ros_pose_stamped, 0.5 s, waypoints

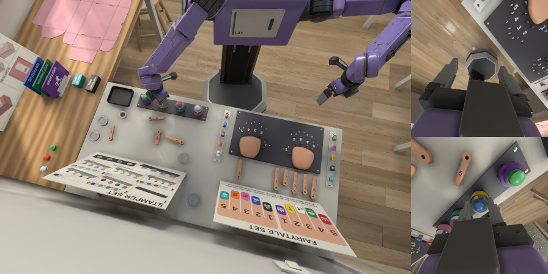R 380 -396 57, -1 0 -100, -70 -71 0, 38. L 400 309 166, 0 0 -100, 41 -91 0, 94. Base. Camera 826 -157 984, -29 -3 -96, -3 100 -3
right_pose: {position: {x: 0.3795, y: -0.3959, z: 0.0565}, orientation: {x: 0.926, y: -0.378, z: -0.002, w: 0.001}}
right_gripper: {position: 0.0378}
left_pose: {position: {x: 0.3999, y: 0.3086, z: 0.1655}, orientation: {x: 0.978, y: 0.208, z: 0.001, w: 0.001}}
left_gripper: {position: 0.0940}
base: {forward: 0.0000, left: 0.0000, turn_left: 0.000}

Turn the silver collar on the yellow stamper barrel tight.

right_pose: {position: {x: 0.3797, y: -0.3958, z: 0.0551}, orientation: {x: 0.808, y: -0.589, z: -0.002, w: 0.001}}
right_gripper: {position: 0.0528}
left_pose: {position: {x: 0.3998, y: 0.3083, z: 0.1653}, orientation: {x: 0.978, y: 0.208, z: 0.001, w: 0.000}}
base: {forward: -0.0001, left: 0.0000, turn_left: -0.001}
